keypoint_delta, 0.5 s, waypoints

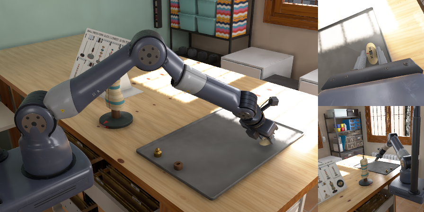R 356 607 1002, 50 77 40, 63 0 -78, 32. Base. Camera 647, -1 43 90, 100 3 0

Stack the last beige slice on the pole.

R383390539446500521463500556 B500500500
